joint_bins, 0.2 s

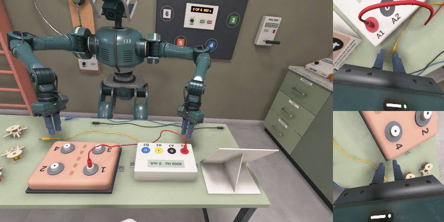R joints 100 32 -109 79 -87 65 -30, 596 -164 97, 26 7 -96, 95 -23 23, 23. L joints 102 52 -114 74 -79 67 -36, 572 373 81, 18 -7 -98, -81 -58 -11, 23. Torso joints 315. Base. Camera 1154 215 564, -84 9 -53, 5 100 9

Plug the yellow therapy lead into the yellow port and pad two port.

131 130 121 132 126 144 110 54 127 114 122 121 123 143 128 54 128 128 128 128
